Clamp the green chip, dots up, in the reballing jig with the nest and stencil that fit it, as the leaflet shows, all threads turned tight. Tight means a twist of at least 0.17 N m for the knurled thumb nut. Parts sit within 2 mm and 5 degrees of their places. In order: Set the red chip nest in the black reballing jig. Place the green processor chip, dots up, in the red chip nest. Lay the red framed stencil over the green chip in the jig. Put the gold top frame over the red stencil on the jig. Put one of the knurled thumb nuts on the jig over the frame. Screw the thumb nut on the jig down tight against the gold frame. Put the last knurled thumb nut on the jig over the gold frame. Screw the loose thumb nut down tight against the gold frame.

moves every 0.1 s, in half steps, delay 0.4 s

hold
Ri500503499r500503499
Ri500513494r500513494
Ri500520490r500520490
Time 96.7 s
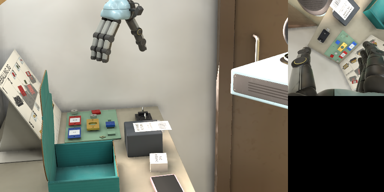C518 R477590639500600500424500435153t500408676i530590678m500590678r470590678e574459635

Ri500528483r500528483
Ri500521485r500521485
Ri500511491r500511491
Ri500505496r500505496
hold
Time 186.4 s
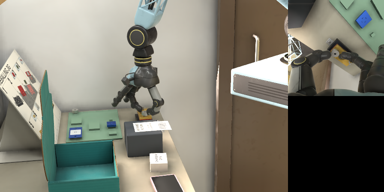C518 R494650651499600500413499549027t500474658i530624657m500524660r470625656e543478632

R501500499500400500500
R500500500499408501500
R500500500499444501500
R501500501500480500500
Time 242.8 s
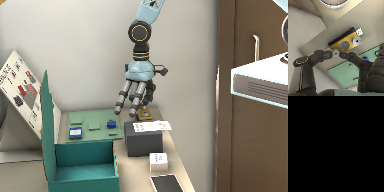C518 R493650668500600500449500414019t500478659i530625657m500519661r470625657e551481660

R500502503500570500500i500493505r500496503
R500502503500596500500i500496503r500495503
R500502503500604500500i500497502r500497502
R500502503500606500500i500498501r500496502
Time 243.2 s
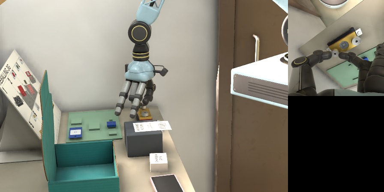C518 R493650668500600500443500418018t500476657i530618662m500517660r470619662e550481659

R501502501500606500500r500498502
R501502501500606500500
R503502503500606500500
R503502503501606499500
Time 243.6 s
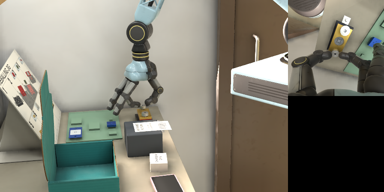C518 R492650668499600499401499488018t500476657i530613666m500517660r470613666e546480650

R503502503501606499500e476506442
R503502500500604500500
R503502500500604500500
R503502500500606500500
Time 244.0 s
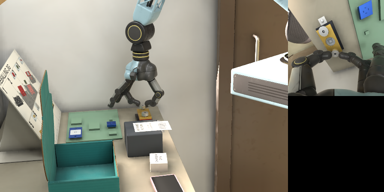C518 R492650669499600500416500554018t500476657i530612666m500517660r470613667e542480640

R503502500501606499500
R503502500501606499500
R501502499500604500500
R501502499500604500500
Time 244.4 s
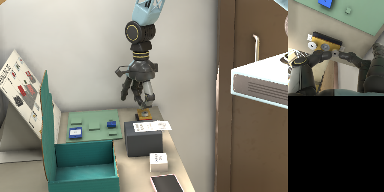C518 R493650669499600499479500598018t500476657i530612666m500517660r470612667e538482630

R501502499500604500500e476522439
R501502499501604499500t500504498i500499501
R500502497501602499500i500497502m500494498r500499500
R500502497500598500500t500505498i500496503m500493497r500498501
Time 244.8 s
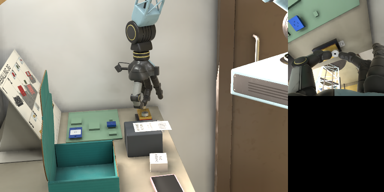C518 R493650669499600499555501584018t500476658i530612666m500517660r470612667e534484619

R500502497500596500500i500495503m500492497r500497502
R499502499501596499500t500506498i500495503r500494504
R499502499501594499500i500495503m500491496r500494504
R499502499500590500500t500507497i500494503m500489495r500495503
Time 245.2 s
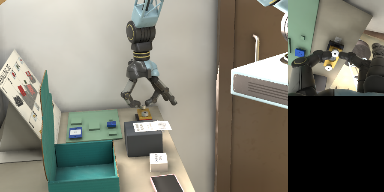C518 R493650668499600499599501514018t500476658i530609668m500517660r470611668e530489607

R499502499500590500500i500494503r500496502
R499502499500590500500t500507496i500494503m500488494r500496502e483534455
R499502499500564500500i500495503r500495503
R499502501500526500500i500495502r500494503
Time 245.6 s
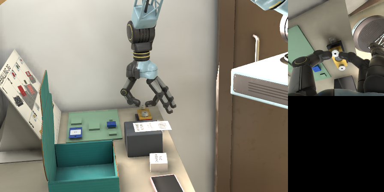C518 R493650668500600500589500454017t500477658i530604672m500517660r470605671e526495597

hold
R499502501500500500500
Ri500499501r500497501
Rt500507497m500489495
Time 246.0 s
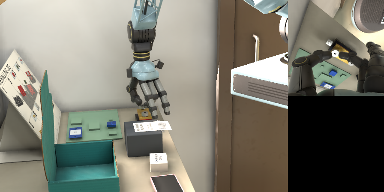C518 R493650668499600499559500420017t500477658i530596675m500517660r470599675e524499591

Rt500503499m500495498r500499500
Rt500499500i500500499m500499500r500502499
Ri500500499m500501500
hold
Rt500498500m500502500
Rt500497500i500503499m500503500r500502499
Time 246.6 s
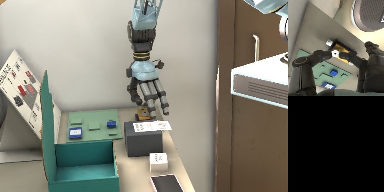C518 R493650668499600499559500420019t500476658i530595675m500518660r470597675e524500591

Rt500494500i500507497m500508500r500507497
Ri500514493m500509500r500517491
Rt500497500i500521488m500505500r500519488
Ri500516490
Ri500513490
R501498499500498500500i500508493r500506495
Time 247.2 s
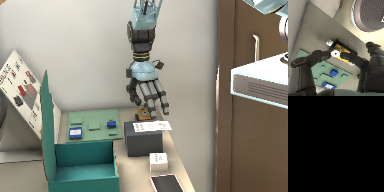C518 R493651668500600499560500420032t500471658i530605671m500526660r470610669e524500591

R500488500500470500500i500507495
R497472503500432500500
R496460504500408500500r500506495
R496460501500400500500e534452531
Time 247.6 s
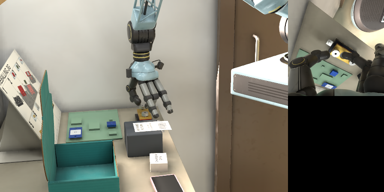C518 R493650668500600499560500420033t500471658i530621660m500527660r470614666e524500591

R497470500500398500500
R499486499500400500500r500505496
R501496499500402500500r500505496
R501500499500404500500r500505496
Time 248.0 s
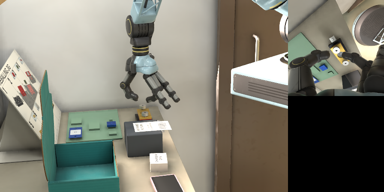C518 R492643668500600500598500479033t500471658i530625657m500527660r470617663e530490597

R501500496500404500500r500504496
R501500499500402500500r500503497
R501498499500400500500e520480545
R504498499500398500500
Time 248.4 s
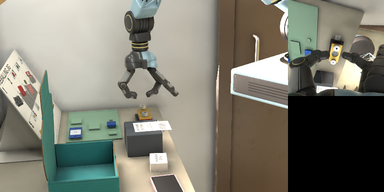C518 R492642668500600500591500542033t500471658i530624657m500527660r470622660e535483607

R504500499499398501500
R503500500499398501500
R503500500499396499500
R503498500500394500500e519490544
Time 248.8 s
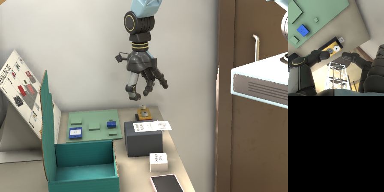C518 R493641668500600501536500593033t500471658i530624657m500527660r470624657e540479617

R504500501500394500500
R506500503500394500500
R501498504500394500500
R500498503497394500500
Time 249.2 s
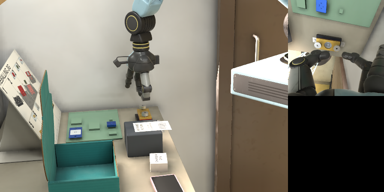C518 R493641667500600500450500587033t500471658i530624657m500527660r470625657e544476628

R501500501499394499500
R501500504500394500500
R500500503499394501500
R500512503499394501500
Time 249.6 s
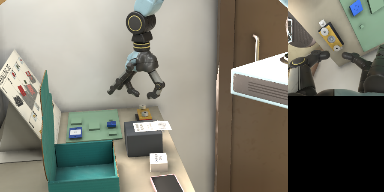C518 R494641668500600500403500524033t500471658i530624657m500527660r470625657e549474639

R497528500500394500500
R494540497500394500500
R496544496500396500500e486532548
R499530499500430500500
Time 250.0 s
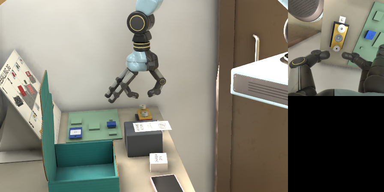C518 R494642669499600500411499455033t500471658i530624657m500527660r470625657e553475650

R500512497500472500500
hold
hold
hold
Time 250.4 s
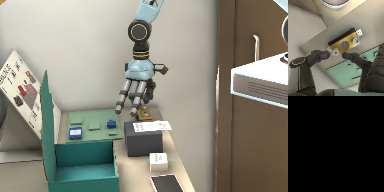C518 R493650668500600500461500408033t500471658i530624657m500527660r470625657e550481659

hold
Rt500503500m500498500
Rt500506500m500494500
Rt500509500m500491500
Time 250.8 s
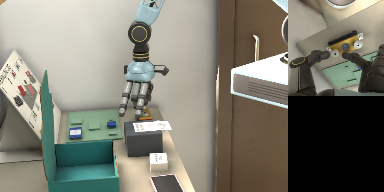C518 R493650668500600500463500407033t500471658i530624657m500527660r470625657e550481660

hold
Rt500500499i500499501m500498499r500499501
Rt500500498i500496503m500499498r500494505
Rt500502498i500495504m500497498r500493506
Rt500503499i500494505m500496499r500492506
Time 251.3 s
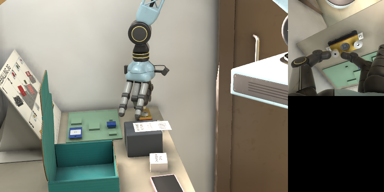C518 R493650668500600500463500407021t500477658i530624657m500520660r470625657e550481660

Ri500492506m500496499r500492506
Rt500504499i500492506m500495499r500492506
R500500500500516500500t500505498i500492505m500494498r500492505
R500500500500558500500t500506498i500492505m500493497r500493505
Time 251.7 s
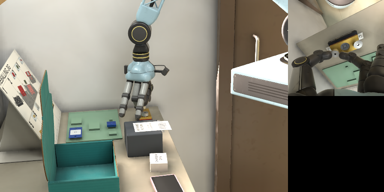C518 R493650668500600500463500407018t500477657i530620661m500518658r470619662e550481660

R499500501500594500500t500506498i500492505m500492497r500493504
R499500501500606500500t500507497i500493504m500491496r500493504
R499500501500608500500i500492504m500490496
R500502503500608500500t500508497i500493504m500489495r500494503
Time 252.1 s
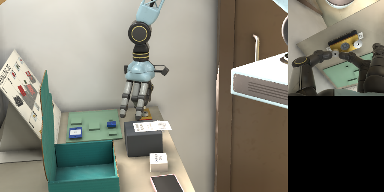C518 R493650668500600500446500416017t500478657i530609668m500517659r470608669e549481657

R500502503500606500500i500494503r500494503
R500502503500606500500
R500502503501608499500i500496502r500496502
R501502501501608499500e477506441
